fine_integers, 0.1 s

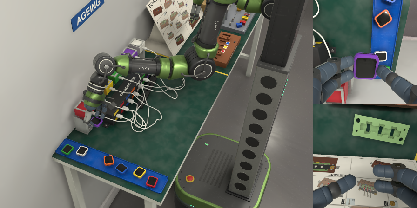R 337 -289 157, 8 1 -100, -15 99 0, 22, tips 0 -20 130, 12 19 131, -12 19 131. L 422 524 169, 7 0 -100, 6 100 1, 32, tips 0 26 145, 12 -24 146, -12 -24 146. Base. Camera -214 1330 1292, 30 -63 -72, -90 -43 0
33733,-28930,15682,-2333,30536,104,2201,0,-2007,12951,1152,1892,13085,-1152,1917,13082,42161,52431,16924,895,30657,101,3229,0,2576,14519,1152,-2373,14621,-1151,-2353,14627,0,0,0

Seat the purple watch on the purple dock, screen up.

33722,-28996,15671,-2333,30525,118,2158,0,-2028,12960,1151,1902,13078,-1152,1959,13098,43403,44697,17248,789,30667,66,1769,0,1993,14394,1152,-1983,14502,-1151,-1964,14509,22,-7,-3
